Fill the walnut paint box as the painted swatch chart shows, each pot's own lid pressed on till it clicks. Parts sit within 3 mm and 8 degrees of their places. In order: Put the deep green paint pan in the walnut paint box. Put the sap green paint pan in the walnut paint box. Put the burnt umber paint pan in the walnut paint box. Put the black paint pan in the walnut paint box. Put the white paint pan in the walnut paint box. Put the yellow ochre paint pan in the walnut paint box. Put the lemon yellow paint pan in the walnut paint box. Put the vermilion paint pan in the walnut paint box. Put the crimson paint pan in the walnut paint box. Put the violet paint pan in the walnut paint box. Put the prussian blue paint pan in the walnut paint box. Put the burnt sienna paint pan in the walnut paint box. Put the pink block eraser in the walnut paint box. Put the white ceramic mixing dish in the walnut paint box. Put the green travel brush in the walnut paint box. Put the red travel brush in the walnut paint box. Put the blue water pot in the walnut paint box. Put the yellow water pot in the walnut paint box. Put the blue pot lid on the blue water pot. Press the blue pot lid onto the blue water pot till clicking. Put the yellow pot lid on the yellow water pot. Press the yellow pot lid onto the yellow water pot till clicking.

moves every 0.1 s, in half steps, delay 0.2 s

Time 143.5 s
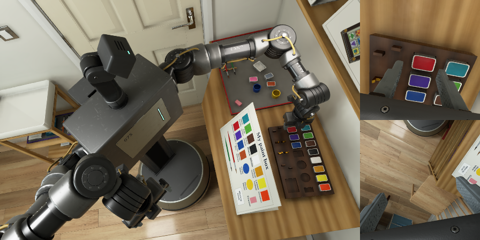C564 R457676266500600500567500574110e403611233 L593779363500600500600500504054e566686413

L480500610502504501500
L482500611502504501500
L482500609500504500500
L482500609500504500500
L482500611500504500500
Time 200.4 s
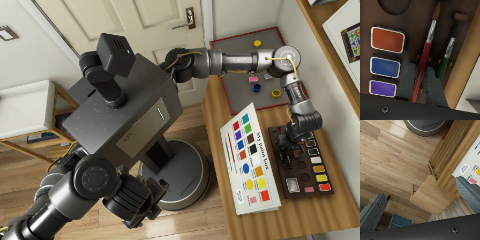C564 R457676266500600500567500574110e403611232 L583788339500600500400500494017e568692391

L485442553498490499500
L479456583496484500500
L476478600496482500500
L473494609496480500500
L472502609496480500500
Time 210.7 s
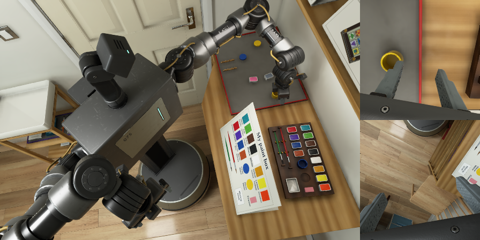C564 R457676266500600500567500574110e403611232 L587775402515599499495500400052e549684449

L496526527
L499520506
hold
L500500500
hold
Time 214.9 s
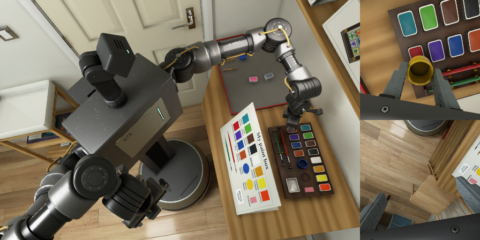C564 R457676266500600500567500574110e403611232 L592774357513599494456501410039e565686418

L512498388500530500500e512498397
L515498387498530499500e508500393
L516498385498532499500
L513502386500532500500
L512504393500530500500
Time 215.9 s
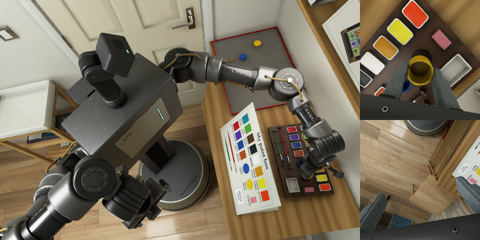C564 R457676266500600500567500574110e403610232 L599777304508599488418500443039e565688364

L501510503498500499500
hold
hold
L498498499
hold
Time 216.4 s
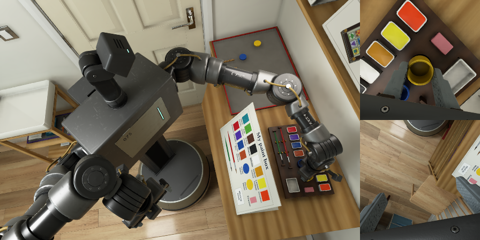C564 R457676266500600500567500574110e403610232 L599781304509599488417500444039e564691361

L500504500
L498512499
L498518499
L498520499
L500516500
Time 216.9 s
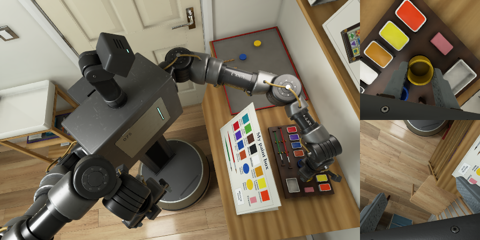C564 R457676266500600500567500574110e403610232 L599783303509599488417500444039e564692361

L500508500
hold
hold
L500500500500500500510
hold
hold
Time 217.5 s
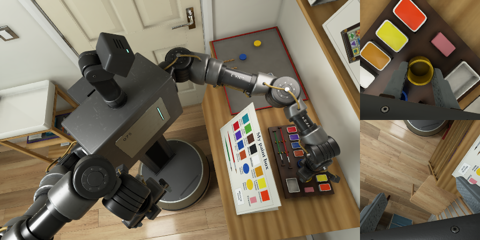C564 R457676266500600500567500574110e403610232 L599785303509599488417500444039e563694360

hold
L500486504500498500500
L498462513500496500500
L496454540502488501503
L490470580501474503500
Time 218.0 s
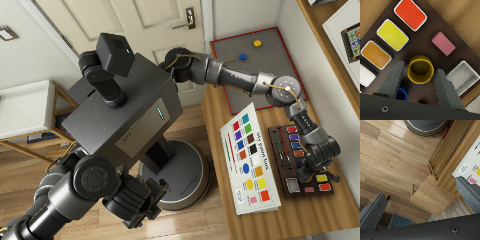C564 R457676266500600500567500574110e403610232 L599784304509599488417500444049e563693360

L486488611501464503500
L486498620501462503500
L483500621503462504500
L482500620503460504500
L479500617503462504500
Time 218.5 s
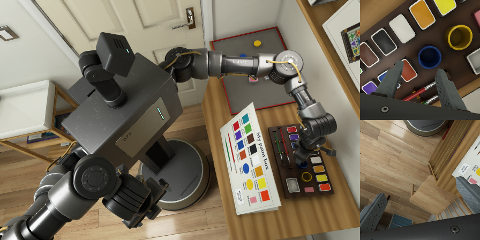C564 R457676266500600500567500574110e403610232 L596778327510599491435500424052e568690383

L478500618503460504500
L478500618501460503500e483490603
L477500620501460503500
L474500617501462503500
L474498618503462504500
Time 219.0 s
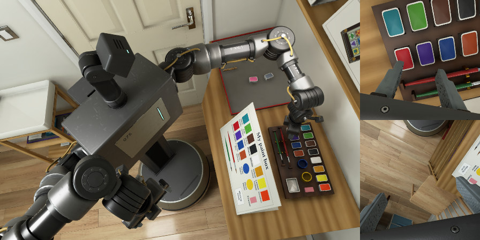C564 R457676266500600500567500574110e403610232 L591778357510599496465500406052e566689411

L474498614503462504500
L470500617501460503500
L468500616500460504500
L467500618500462504500
L467500618501462503500
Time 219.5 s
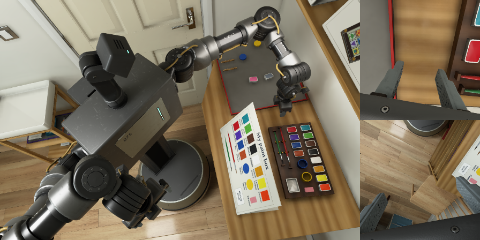C564 R457676266500600500567500574110e403610232 L584778387508600500499500400052e557687436

L466500615499460502500
L465498614499460502500
L463498613498462504500
Re499500502 L461498612500462504500e426486564
L462500610501462503500
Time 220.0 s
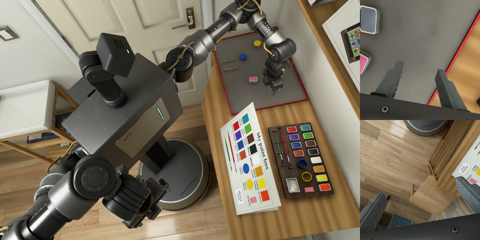C564 R457676266500600500567500574110e403611232 L575778417506600502534500406052e541683457

L460500610499460502500
L457500612499462502500
L457498612499462502500
L456498610499462502500e426486537
L456498610497460501500e426490533
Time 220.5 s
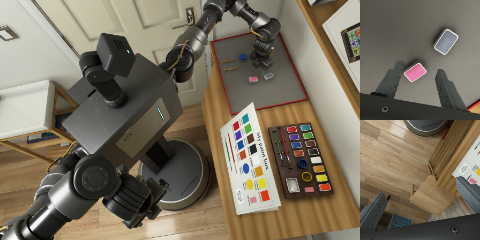C564 R457676266500600500567500574110e403611232 L565778446502600502563500422052e522678472

L455500607497460501500e428494529
L454500604499464502500e441496520
L458502595499466502500
L469512569499474502500
L483528536
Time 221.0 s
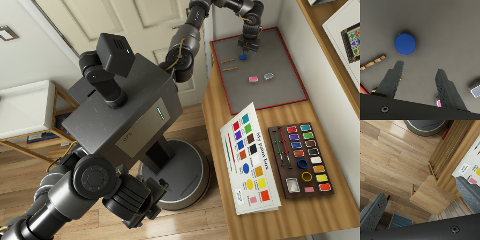C564 R457676266500600500567500574110e403610232 L553778473500600501585500448052e504676480

L497530510
L502518501500500500500
hold
hold
hold
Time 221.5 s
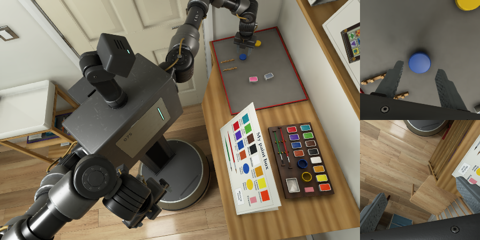C564 R457676266500600500567500574110e403611232 L551783480500600500590500456052e501677481

hold
L500518500
L498536499
L501542498
L500534500
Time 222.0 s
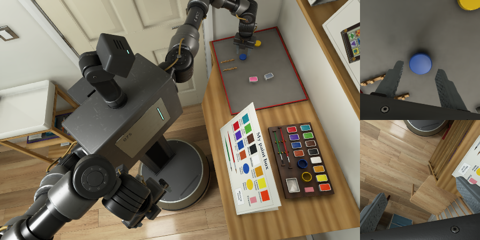C564 R457676266500600500567500574110e403611233 L550785480500600500590500456052e501678481

L500520500
hold
hold
L498498499500500500494
L500500500
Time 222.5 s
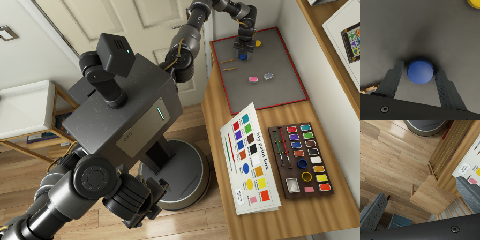C564 R457676266500600500567500574110e403611232 L550791480500600500590500456052e504681480

L500500500500500500494
L500500500500500500494
hold
L500500500500500500494
Le497506501
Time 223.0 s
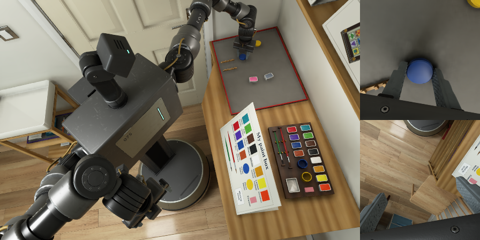C564 R457676266500600500567500574110e403611232 L550791480500600500590500456040e504681480

L500500500500500500494
hold
hold
hold
L501472498
L503444493
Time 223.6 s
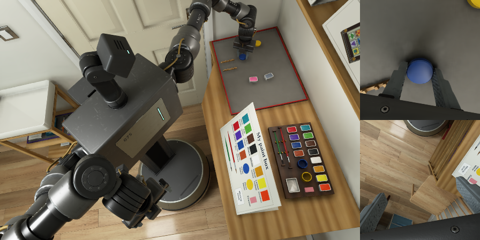C564 R457676266500600500567500574110e403611233 L550791480500600500590500456040e504681480

L517426475500494500500
L534426448500490500500
L550446424500484500500e535496488
L560474409500482500500e553514482
L564492400500480500500e568520475
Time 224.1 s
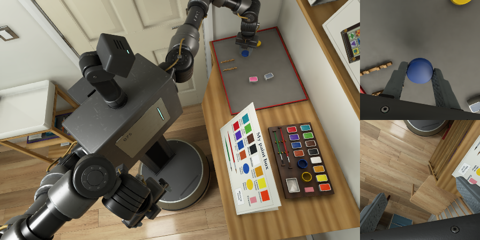C564 R457676266500600500567500574110e403611233 L554778475500600500591500459040e503675481

L560500400500480500500e577516464
L559500397500480500500e579514461
L554500397500480500500e579516456
L551500396500480500500e576518453
L549498395500480500500e575514447
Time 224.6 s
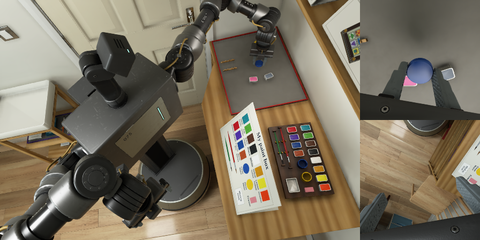C564 R457675266500600500567500574110e403610232 L569775451500600500597500476040e519679474

L548500392500480500500
L544502395500480500500
L542500391500480500500
L539500392500480500500
L536500389500480500500
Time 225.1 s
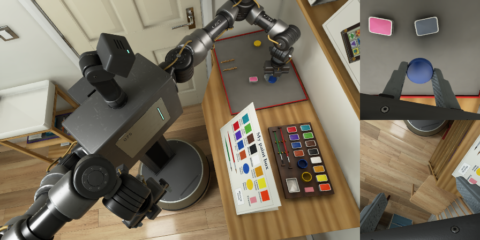C564 R457676266500600500567500574110e403610232 L581775424500600500600500493040e539683460

L534500390498480499500
L530500388498480499500
L527500389500480500500e552504412
L526498388501480498500e547500407
L525498385501480498500
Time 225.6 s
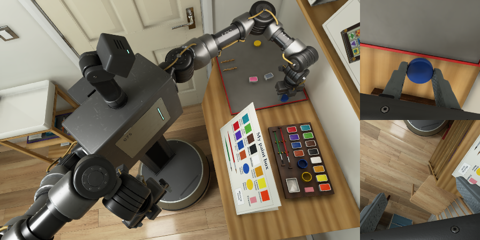C564 R457676266500600500567500574110e403610232 L591775396500600500599500511040e555685439

L518500384500480500500e538502399
L514502384500480500500e534492394
L514500384498478499500e527482393
L513498386498480499500
L509498385500480500500e513492386
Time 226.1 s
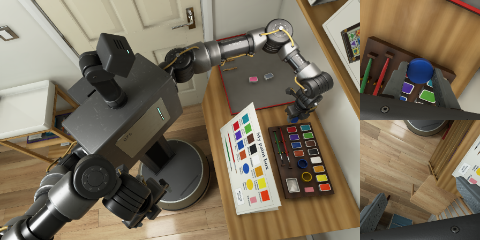C564 R457676266500600500567500574110e403610232 L596775366500600500596500529040e566685414

L505500385500480500500e507494385
L504498382501480498500e500498380
L501500387501480498500e492504385
L498502394500482500500e484512392
L497502410498486499500
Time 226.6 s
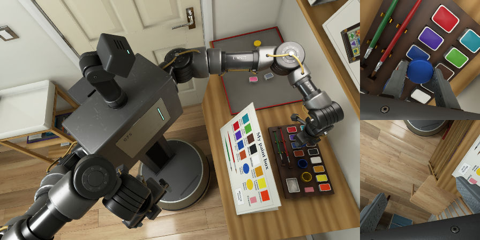C564 R457676266500600500567500574110e403611233 L598775337500600500589500546040e569683385

L497514443498490499500
L500524473
L500522496
hold
hold
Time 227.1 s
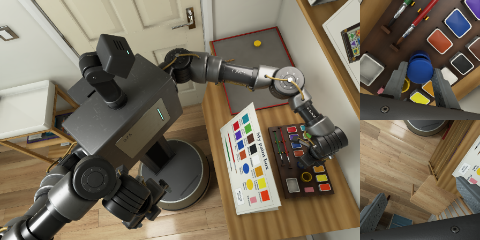C564 R457676266500600500567500574110e403611233 L598778318500600500583500556040e565687364

hold
hold
hold
L500508500
L501514498
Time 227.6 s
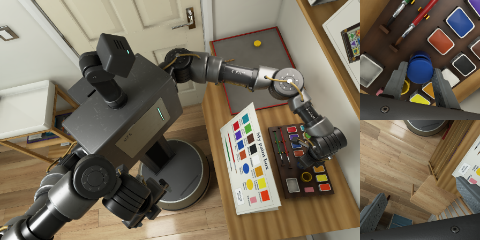C564 R457676266500600500567500574110e403611233 L598779318500600500583500556040e565688364

L500518500
L500516500
L500510500
hold
hold
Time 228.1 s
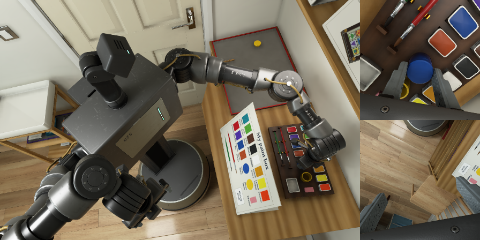C564 R457676266500600500567500574110e403611233 L598782318500600500583500556040e565690363

hold
L500506500502500501510
hold
L500506500500500500500
hold
hold
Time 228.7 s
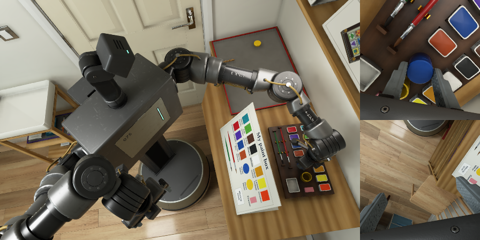C564 R457676266500600500567500574110e403611233 L598782318500600500583500556040e565690363

hold
L500500500
L500486500
L500476500
L500478500
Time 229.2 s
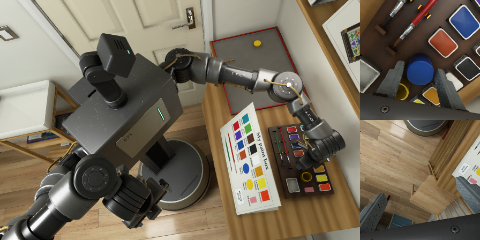C564 R457676266500600500567500574110e403611233 L598783318500600500583500556050e565690363

L498486499
L498494499
L500496500
hold
L500498500500500500494
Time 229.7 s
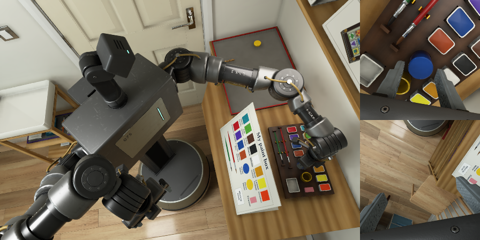C564 R457676266500600500567500574110e403611233 L598779317500600500583500556050e565688364

hold
hold
L500500500500500500494
hold
L500500500500500500494
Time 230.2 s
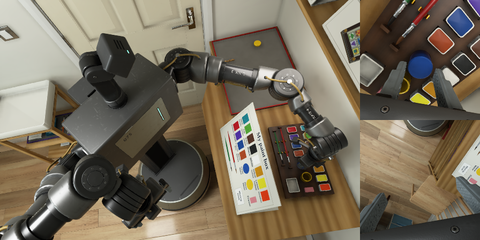C564 R457676266500600500567500574110e403611233 L598779318500600500583500556044e565688364

hold
L498500499500500500494
hold
L500500500500500500494
hold
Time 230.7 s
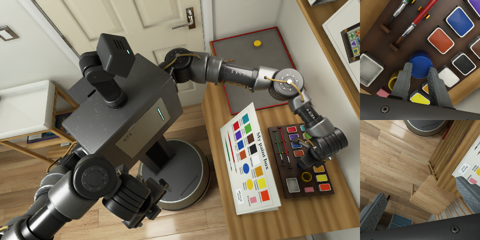C564 R457676266500600500567500574110e403611233 L598779317500600500583500556026e565688364

L499500502500500500496
L499502502
L500508500
L500514500
L498516499
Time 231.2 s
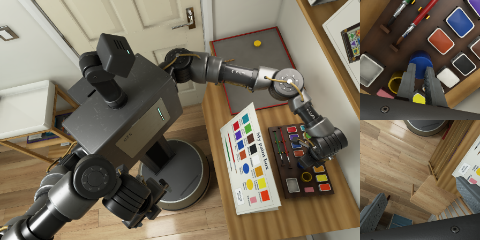C564 R457676266500600500567500574110e403611233 L598779318500600500583500556016e565688364

L500516500
L500522500
L499530502
L500534500
L499536502
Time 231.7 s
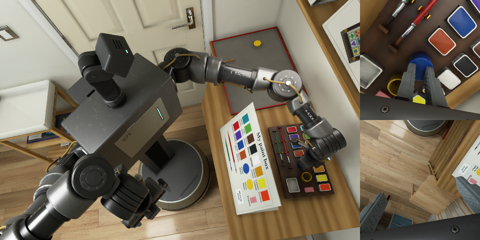C564 R456675266500600500567500574110e403611233 L598780317500600500583500556016e565689363

hold
hold
L499508502
L501484507501498503500
L502474541500490500500
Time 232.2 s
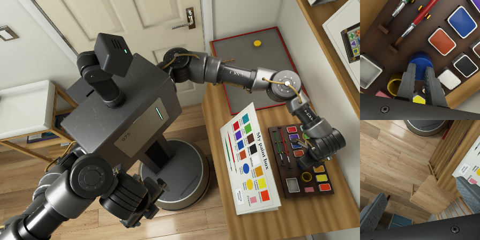C564 R456675266501600500567499574110e403611232 L598780317501600500583499556016e565690363

L501470580498480499536e523472598
L497482612498474499500
L497490616496472498500
L499500617497472496500
L500502614498472499500
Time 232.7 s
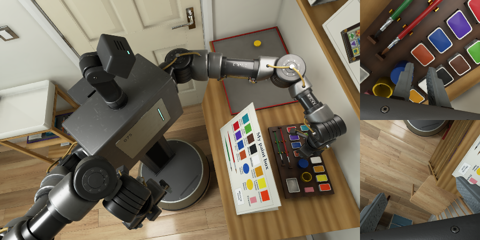C564 R457676266500600500567500574110e403610232 L598776331501600500576500565030e568685380

L499500613498472499500
L495498615498472499500
L492498616499472497500
L492500616499472497500
L491500618499472497500
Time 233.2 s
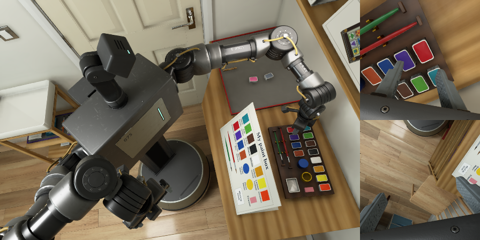C564 R457676266500600500567500574110e403610232 L598776361503600498557500582052e567686411

L491500618501472498500
L491500614499472497500
L489500615499472497500
L486498616499472497500
L486498616501472498500
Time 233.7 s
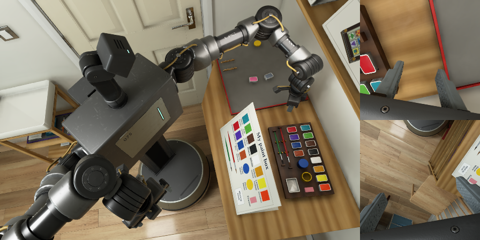C564 R457676266500600500567500574110e403610232 L596776391506600498535500594052e557685437

L485500617501472498500
L483500616499472497500
L482500616499472497500
L481498613499472497500e441496553
L479498617501470498500e441498549
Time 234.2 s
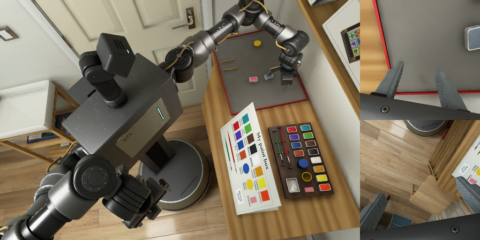C564 R457676266500600500567500574110e403610232 L592776421508600499511500599052e543683456

L479498612501472498500e443500544
L478500614502472496500e445498540
L477500616502472496500e445498535
L475500615502472496500
L474500614501472498500
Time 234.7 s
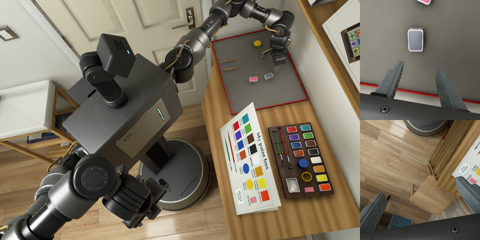C564 R457676266500600500567500574110e403611233 L587776450510599502486500599052e528682469

L472498613502472496500
L471498615502472496500
L472498613502472496500
L470500612501472498500
L472508598501476498500e486510506
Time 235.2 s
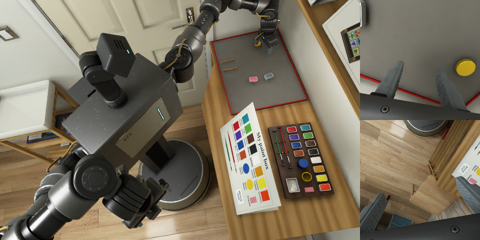C564 R457676266500600500567500574110e403610232 L580775479512599505462500592052e516681475

L477520580503480499500
L486532547503488499500
L496538518
L500526500
L501510498501500498500
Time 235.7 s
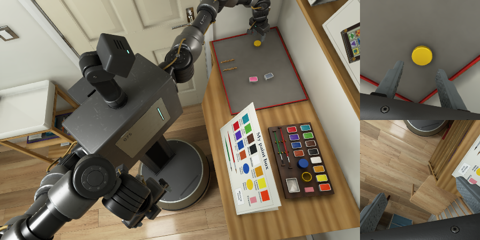C564 R457676266500600500567500574110e403611233 L574779502512599508444500583052e514683476

hold
hold
L501518498
L501536498
L501542498
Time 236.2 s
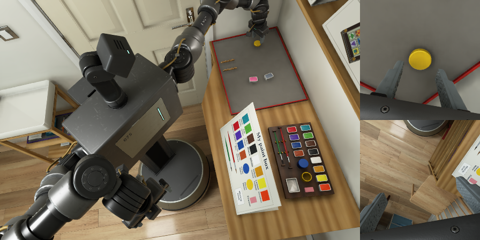C564 R457676266500600500567500574110e403611233 L574783502513599509444500583052e514685476

L500534500
L500518500
L498504499
hold
L498500499500500500494
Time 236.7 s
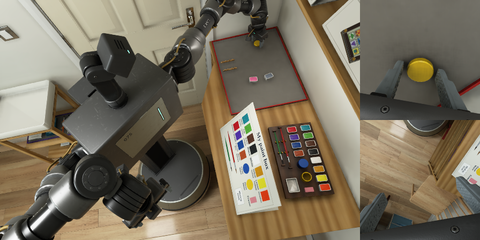C564 R457676266500600500567500574110e403611233 L574791502512599509444500583052e517689475

hold
hold
L502498501500500500494
L500498500
L500498500500500500494
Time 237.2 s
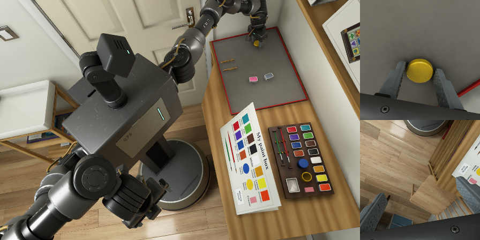C564 R457676266500600500567500574110e403611233 L574791502512599509444500583046e517689475

hold
L500500500500500500494
hold
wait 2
L499472497
L502442492500502500500
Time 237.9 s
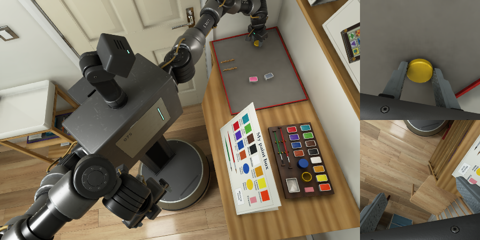C564 R457676266500600500567500574110e403611233 L574791502512599509444500583040e517689475

L506422470500510500500
L515424441500518500500
L524446414500526500500
L529472394499532502500
L531492386499534502500
